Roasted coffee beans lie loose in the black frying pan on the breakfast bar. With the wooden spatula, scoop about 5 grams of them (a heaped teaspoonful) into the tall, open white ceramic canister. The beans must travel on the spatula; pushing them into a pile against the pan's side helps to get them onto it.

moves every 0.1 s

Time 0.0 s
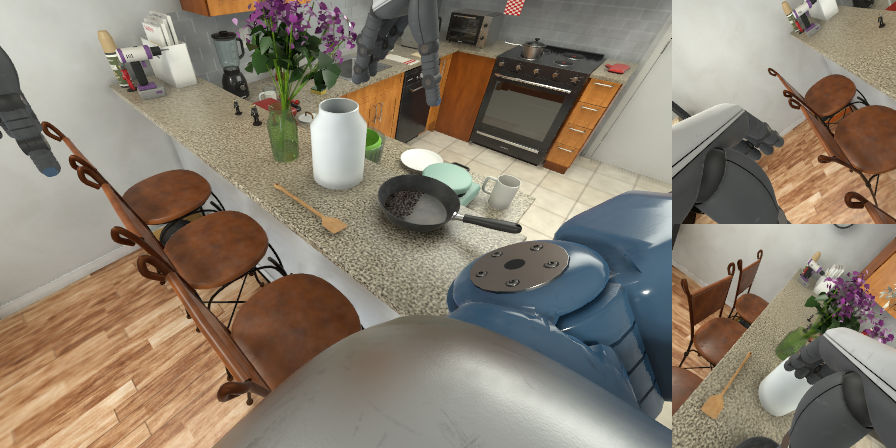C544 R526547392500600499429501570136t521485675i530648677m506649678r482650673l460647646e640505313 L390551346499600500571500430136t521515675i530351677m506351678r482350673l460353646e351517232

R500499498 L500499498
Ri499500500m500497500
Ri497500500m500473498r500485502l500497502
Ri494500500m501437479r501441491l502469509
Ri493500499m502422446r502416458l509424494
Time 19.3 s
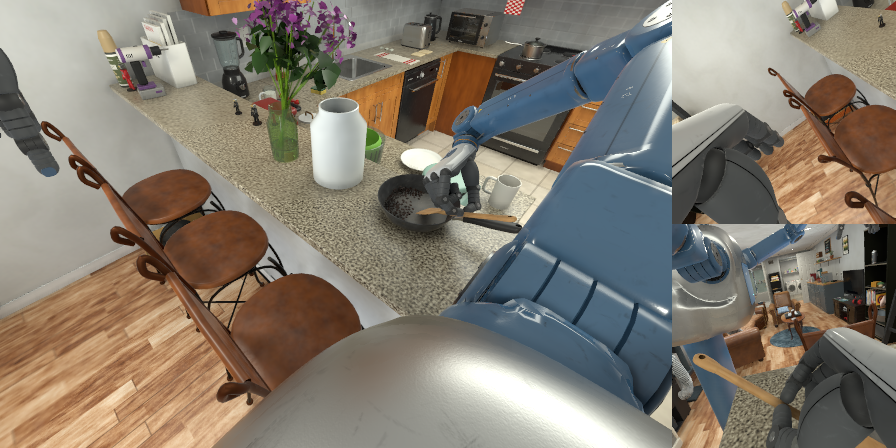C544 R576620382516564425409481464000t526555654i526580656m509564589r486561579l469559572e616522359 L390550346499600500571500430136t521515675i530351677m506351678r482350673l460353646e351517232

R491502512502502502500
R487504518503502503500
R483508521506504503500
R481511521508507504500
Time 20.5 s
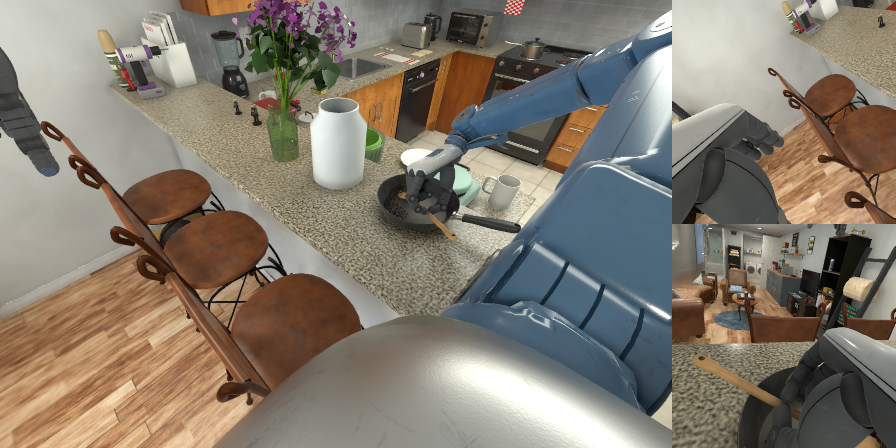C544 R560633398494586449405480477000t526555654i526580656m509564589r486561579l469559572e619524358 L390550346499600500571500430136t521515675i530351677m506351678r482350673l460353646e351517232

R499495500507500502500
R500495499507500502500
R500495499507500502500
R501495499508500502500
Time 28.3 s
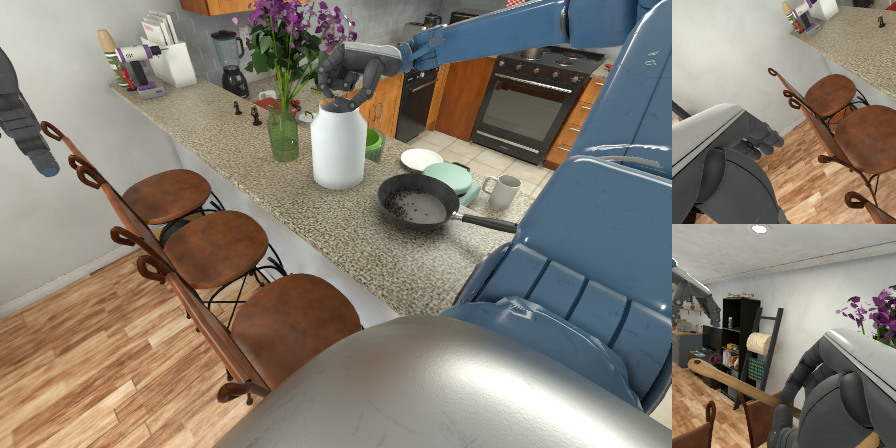C544 R496569427441566454419450531000t525555654i526580656m509564589r486561579l469559572e612513359 L391551346499600500571500430136t521515675i530351677m506351678r482350673l460353646e351517231

R502493503493508519500
R501494502494508518500
R501494501494509518500
R501494502495510518500
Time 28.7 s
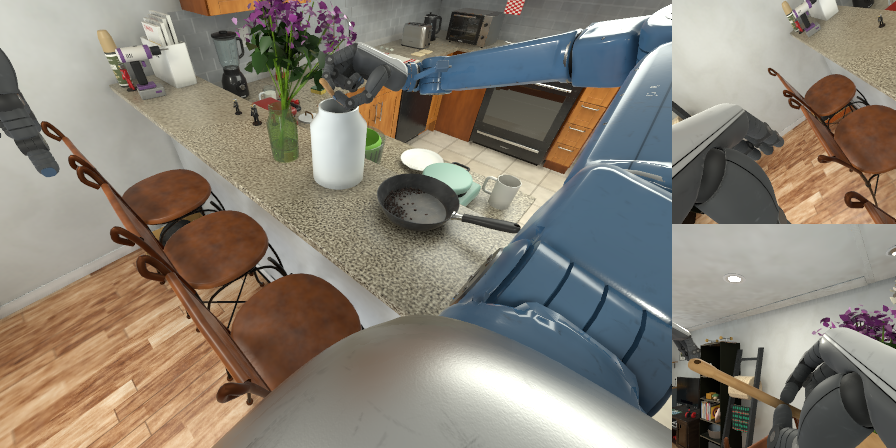C544 R495566429421544457439435545000t525555654i526580656m509564589r486561579l469559572e619526358 L390551346500600500571500430136t521515675i530351677m506351678r482350673l460353646e351517231

R501495502495510518500
R500496501495509516500
R500496501496508513500
R500497500497505509500
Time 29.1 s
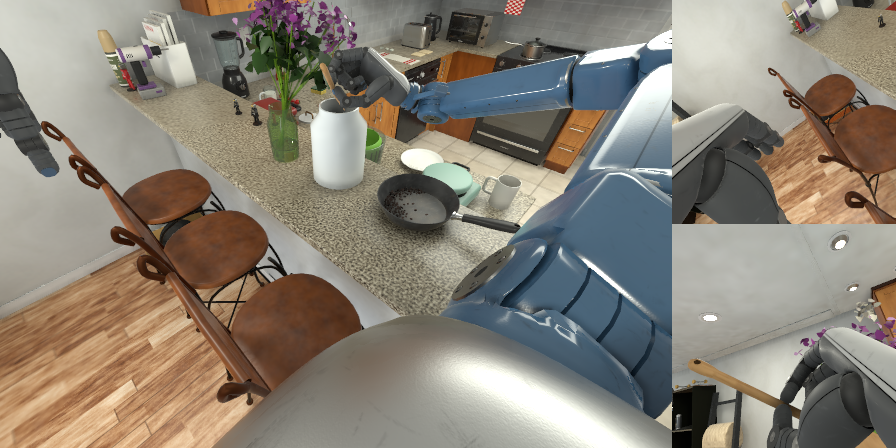C544 R495563432408522467462427556000t525555654i526580656m509564589r486561579l469559572e622531357 L390551346500600500571500430136t521515675i530351677m506351678r482350673l460353646e351517231

R500498499498503506500
hold
hold
hold
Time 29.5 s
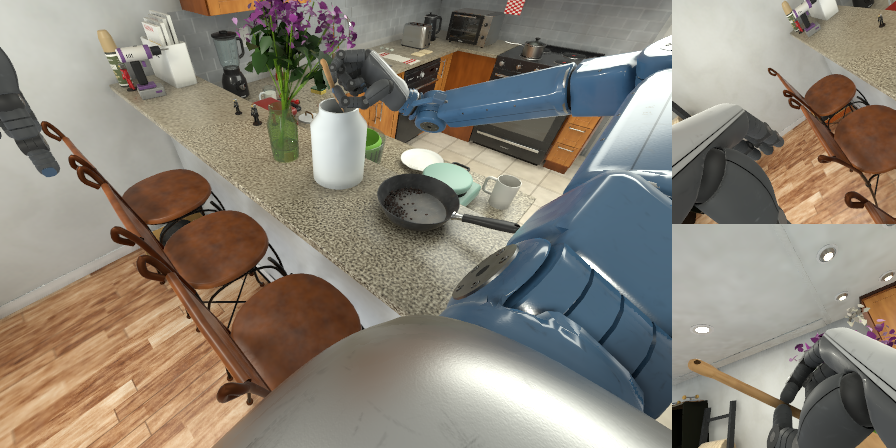C544 R495563432406517469468426559000t525555654i526580656m509564589r486561579l469559572e623533357 L391551346499600500571500430136t521515675i530351677m506351678r482350673l460353646e351517231

hold
hold
R501498498
hold
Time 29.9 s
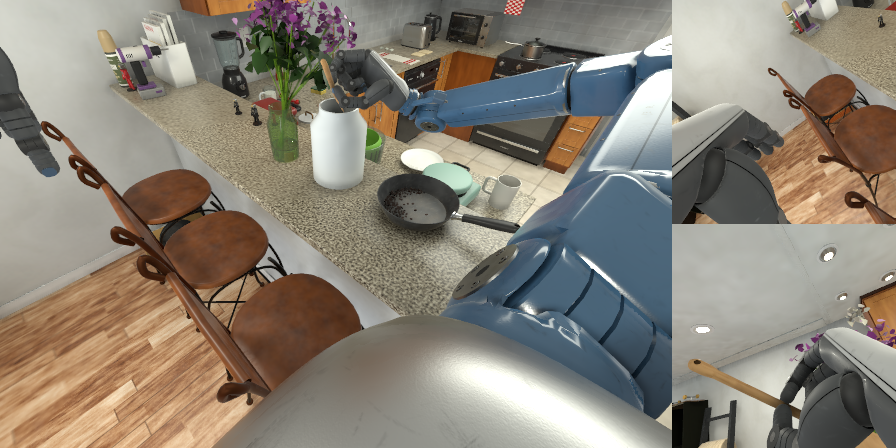C544 R495563432406517469467426559000t525555654i526580656m509564589r486561579l469559572e623533357 L391551346499600500571500430136t521515675i530351677m506351678r482350673l460353646e351517231

R500498498
R500498497501500499500
R500499496502499498500
R500499494503497495500
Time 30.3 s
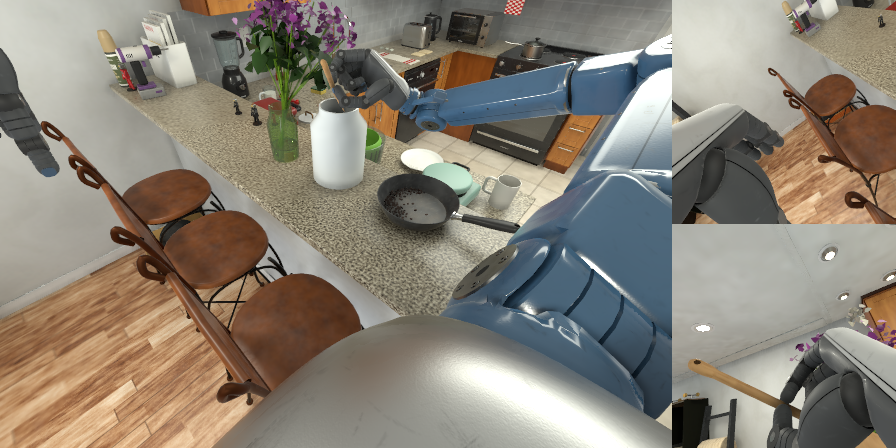C544 R495563432407518469466426558000t525555654i526580656m509564589r486561579l469559572e623533357 L390551346499600500571500430136t521515675i530351677m506351678r482350673l460353646e351517231

R499500492504494491500
R500500490506492486500
R500502488508491482500
R500502486510490479500
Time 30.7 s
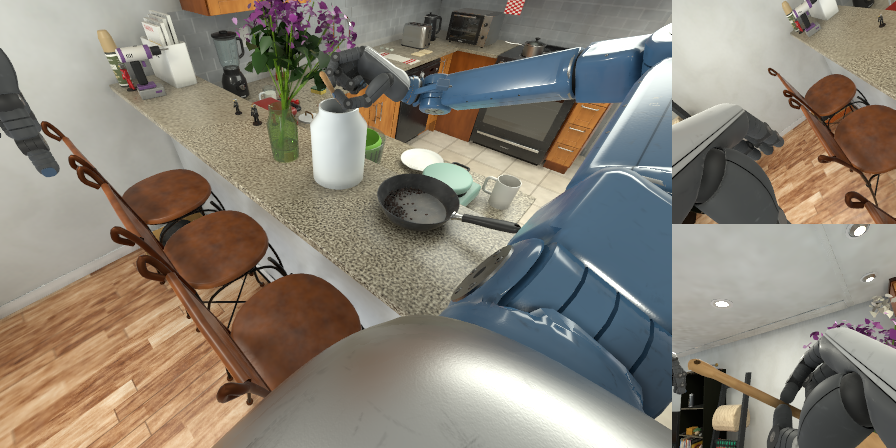C544 R495565428415537462448429548000t525555654i526580656m509564589r486561579l469559572e621528356 L390551346499600500571500430136t521515675i530351677m506351678r482350673l460353646e351517231

R500502485511489477500e485469503
R503503483511490475500
R505504480511491473500
R511504474511492474500
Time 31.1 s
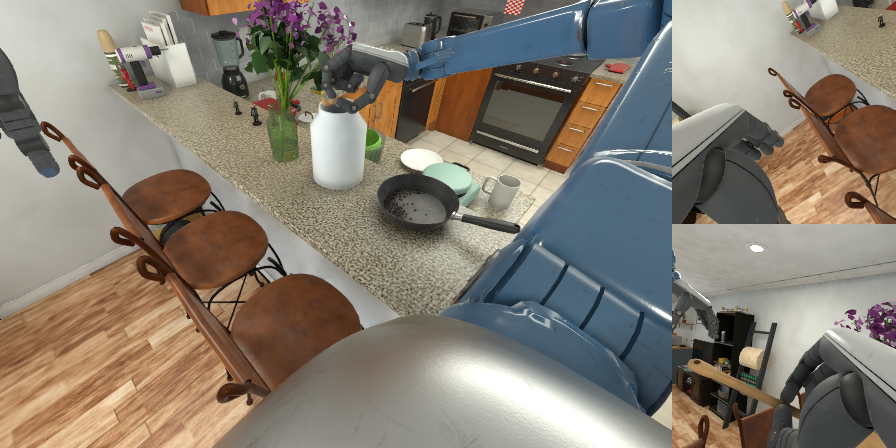C544 R497569422439568459421447529000t525555654i526580656m509564589r486561579l469559572e615510354 L390551346499600500571500430136t521515675i530351677m506351678r482350673l460353646e351517231

R520504467510493475500
R531505462507493478500
R540503460503492483500
R546503461497491489500
